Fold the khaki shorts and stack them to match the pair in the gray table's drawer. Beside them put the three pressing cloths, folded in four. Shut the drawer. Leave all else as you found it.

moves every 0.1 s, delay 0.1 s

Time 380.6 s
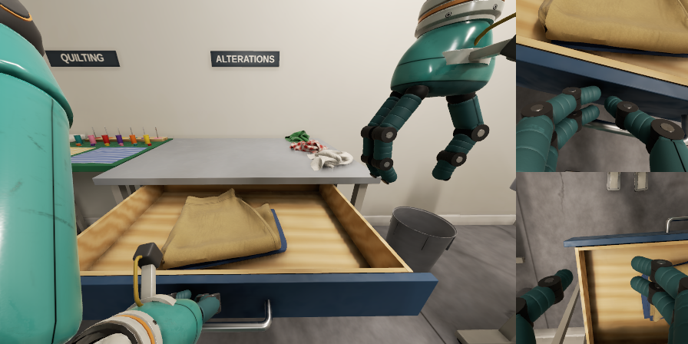C523 R551522302500599490400500499059t500461646i512537647m488538647e617475276 L476573295499574568598487516004t500511646i512490645m488490647e435484297 E500523

L500500547504501501500e495480503
L500500548504502501500e495483502
L500500548504502501500i500499502e495485502
L500500548504502501500i500499502e496488501
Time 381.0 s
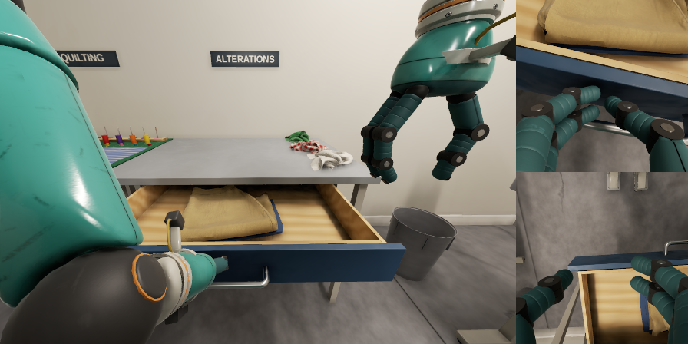C523 R551522302501599490400500499059t500461646i512537647m488538647e617475276 L476573312499571570598488514004t500511646i512490646m488490647e433477299 E500523

L500499548503502501500e497489501
L500499548503501501500e498491501
L500499548504501501500i500499502e500494500
L500499548504502501500e501495500
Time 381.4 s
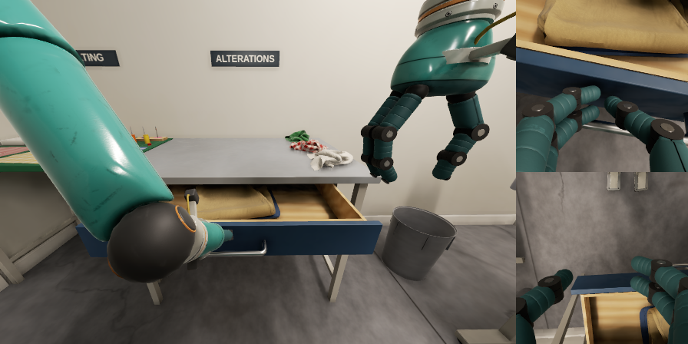C523 R551522302501600490400500500059t500461646i512537647m488538647e617475276 L475574329498569573599489512004t500511646i512490646m488490647e432474299 E500523

L499499549504502502500e502497500
L499499548504502502500e503499501
L500499548504502501500e504501501
L500499547504502501500e505502500
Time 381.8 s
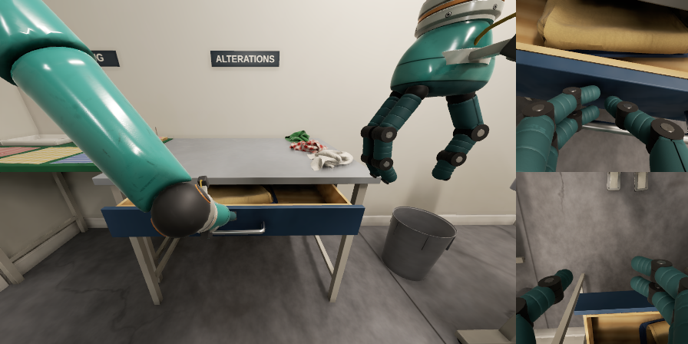C523 R551522302501599490400500499059t500461646i512537647m488538647e617475276 L475574347499565576599491509004t500511646i512490647m488490647e434473299 E500523

L500498546
L500498545503501501500
L500498540503501501500i500500501
L500498533502501501500
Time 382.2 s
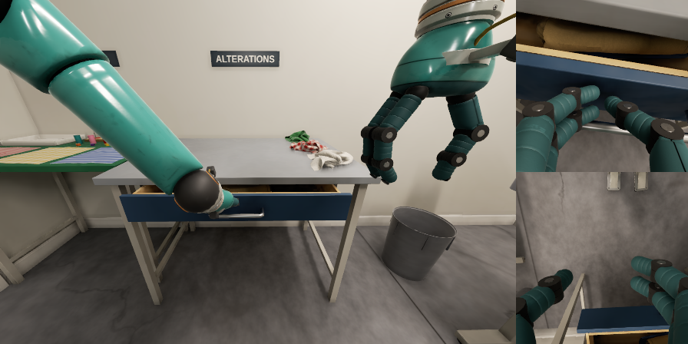C523 R551522302501599490400500500059t500461646i512537647m488538647e617475276 L475574362499563577599492508004t500511646i512489647m488490647e436476299 E500523

L500498529
L500497527
L500497522e508502500
L500497518
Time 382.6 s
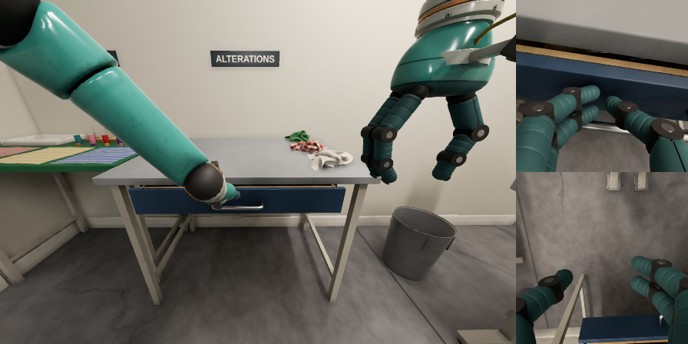C523 R551522302501599490400500499059t500461646i512537647m488538647e617475276 L475574371499563577599492508004t500511646i512490647m488490647e439478299 E500523

L500497515
L500498513i500501500
L500498511
hold
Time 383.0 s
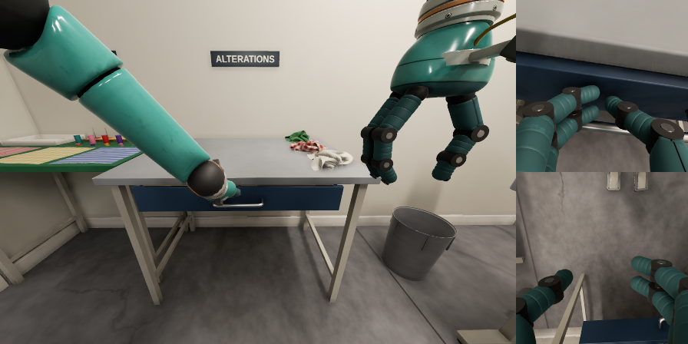C523 R551522302501599490400500499059t500461646i512537647m488538647e617475276 L475574373499563577599492508004t500511646i512489647m488490647e440479299 E500523

hold
hold
L501493496t500508500i500492501m500492500
L501488485t500516500i500481500m500483500
L500489475499501500500t500522500i500476500m500478500
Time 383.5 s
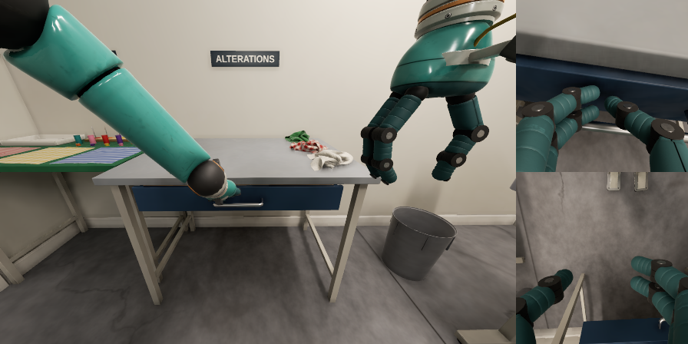C523 R551522302500599490400500499059t500461646i512537647m488538647e617475276 L475572372499562578599492508011t500515646i512486647m488487647e438476298 E500523

L501488472497501500500i500483500
L502484470494501501500i500492499e487477500
L502481467491501501500e485474499
L502479466488501500500e488468498
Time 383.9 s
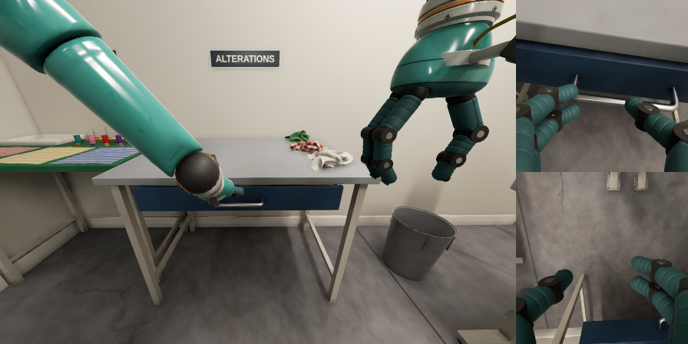C523 R551523302500599490400500499059t500461646i512537647m488538647e617475276 L476566359500567574600493507049t500534646i512467647m488468647e432466298 E500523

L503478465487501500500
L504478464487501501500
L504478464486501501500e488472494
L503478465486501501500e487474493
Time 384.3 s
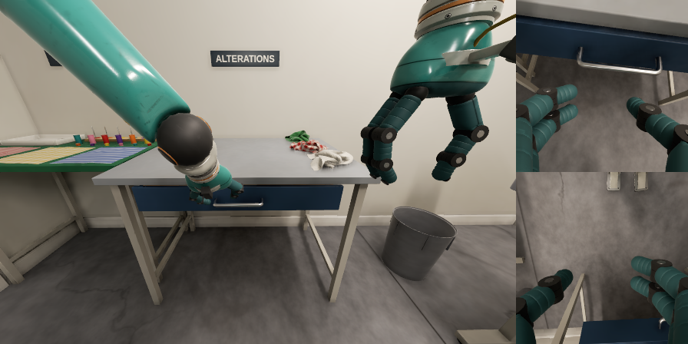C523 R551523302500599490400500499059t500461646i512537647m488538647e617475276 L477556341500581558600495506050t500534646i512467646m488467647e427452297 E500523

L503478465486501501500e494474493
L504478465487501501500e497471492
L504478465487501501500e497471491
L503478465486502500500e496474490
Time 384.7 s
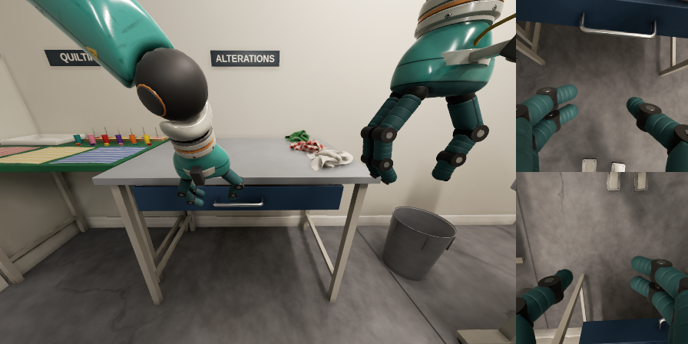C523 R551522302500599490400500500059t500461646i512537647m488538647e617475276 L478547327500590543600498505050t500534646i512467646m488467647e425440293 E500523

L503479464486502500500e496476490
L503478465487501501500
L504478465486501501500
L503478465486501501500
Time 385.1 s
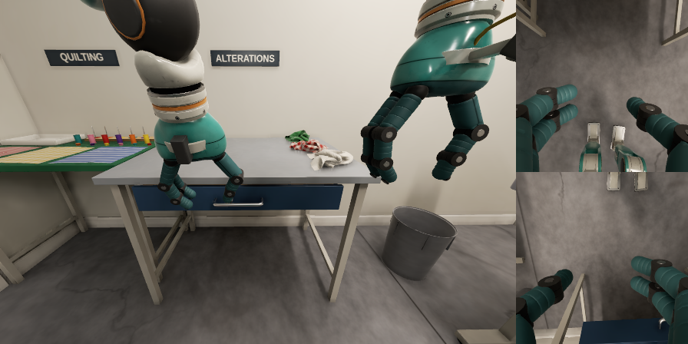C523 R551522302500599490400500499059t500461646i512537647m488538647e617475276 L480537311500597525600499503050t500534646i512467646m488467647e423430289 E500523

L503481467487501501500
L502488480492501500500
L501496493
hold
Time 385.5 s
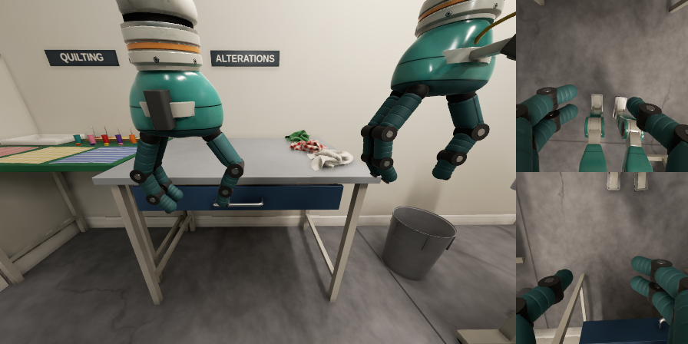C523 R551522302500599490400500499059t500461646i512537647m488538647e617475276 L481531300500599510600500501050t500534646i512467646m488467647e421428287 E500523

hold
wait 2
B502500500
B508498500
B517497500
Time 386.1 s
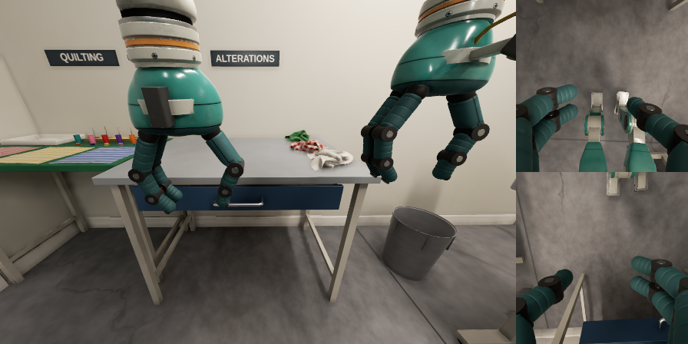C523 R551522302501599490400500499059t500461646i512537647m488538647e617475277 L481531300500599510600500501050t500534646i512467646m488467647e421428288 E500523

B527495500
B536493500
B543492500
B550491500
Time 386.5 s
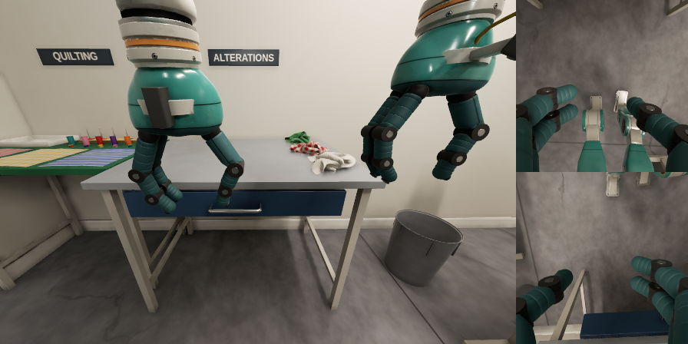C523 R551522302501600490400500499059t500461646i512537647m488538647e617475279 L481531300500599510600500501050t500534646i512467646m488467647e421428289 E500523

B555490500
B560489500
B564488500
B567488500
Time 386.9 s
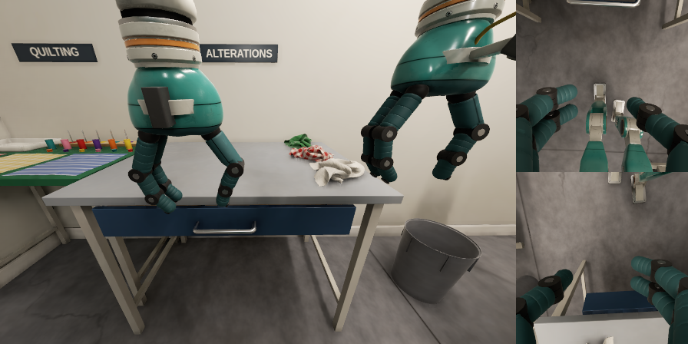C523 R551522302501599490400500499059t500461646i512537647m488538647e618475280 L481531300500599510600500501050t500534646i512467646m488467647e422428290 E500523

B567488500
B567488500
B566488500
B563488500
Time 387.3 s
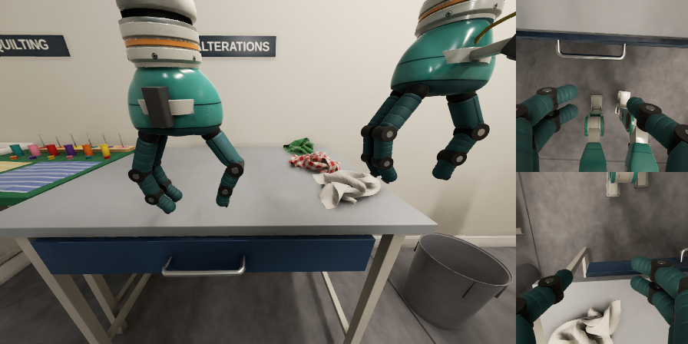C523 R551522302500599490400500500059t500461646i512537647m488538647e618475280 L481531300500600510600500501050t500534646i512467646m488467647e422428290 E500523

B559489500
B554490500
B549491500
B542493500
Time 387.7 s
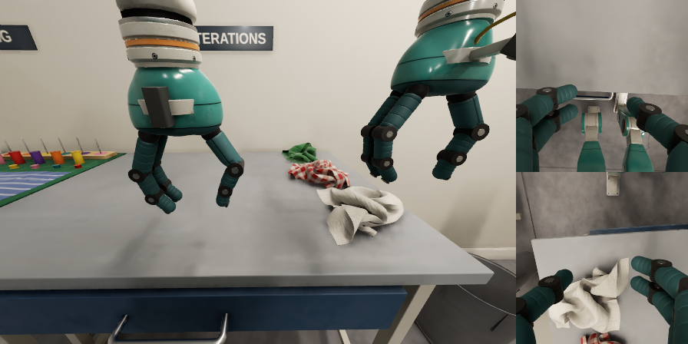C523 R551522302500599490400500499059t500461646i512537647m488538647e617475278 L481531300500600510600500501050t500534646i512467646m488467647e421428289 E500523

B533494500
B525495500
B516497500
B507499500
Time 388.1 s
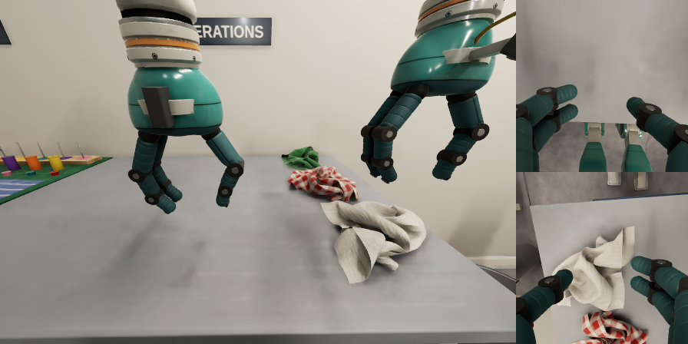C523 R551522302500599490400500499059t500461646i512537647m488538647e617475276 L481531300500600510600500501050t500534646i512467646m488467647e421428287 E500523

hold
hold
hold
hold
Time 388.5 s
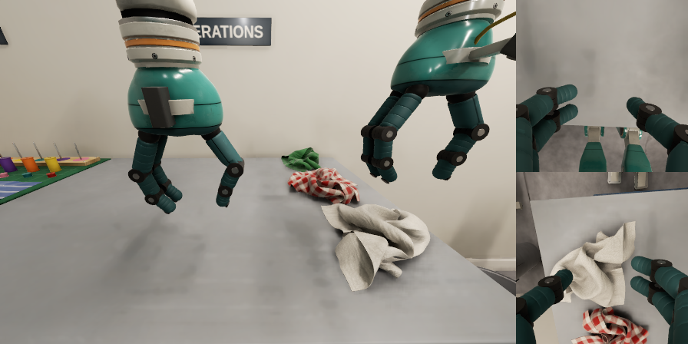C523 R551522302501599490400500499059t500461646i512537647m488538647e617475276 L481531300500599510600500501050t500534646i512467646m488467647e421428287 E500523

hold
hold
hold
E500505
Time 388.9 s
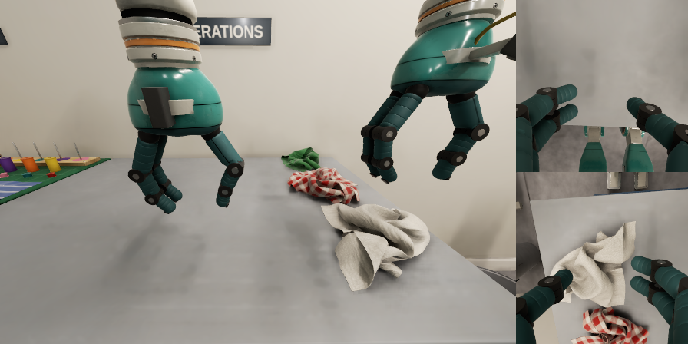C523 R551522302500599490400500499059t500461646i512537647m488538647e617475276 L481531300500600510600500501050t500534646i512467646m488467647e421428287 E500523

E500525
E500550
E500566
E500561
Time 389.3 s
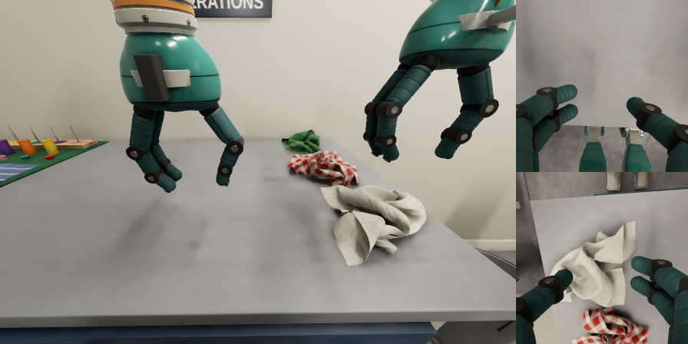C533 R551518302500599490400500499059t500461646i512537647m488538647e617472277 L481527300500600510600500501050t500534646i512467646m488467647e421424287 E500532

hold
hold
hold
hold
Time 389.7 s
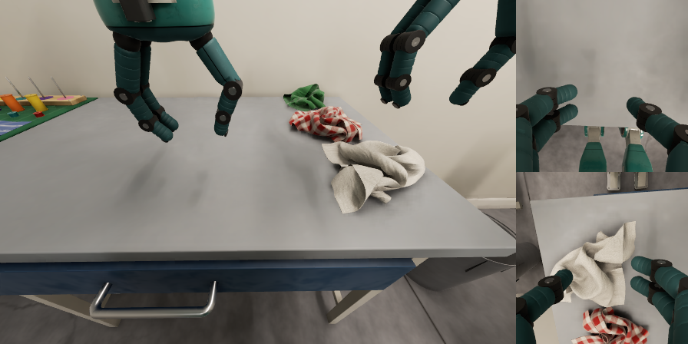C540 R551515303500599490400500499059t500461646i512537647m488538647e617469278 L481524301500600510600500501050t500534646i512467646m488467647e421421288 E500540

hold
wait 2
R498503510501507500500t500502500i500499500m500499500 L510502498499493500500t500499499m500501499
R497507520502513499500t500508498i500494499m500494499 L519504497497486499500t500494499i500504500m500505499
R497509523503515499500t500505500i500495500m500495500 L523505496497484499500t500496500i500503500m500504500
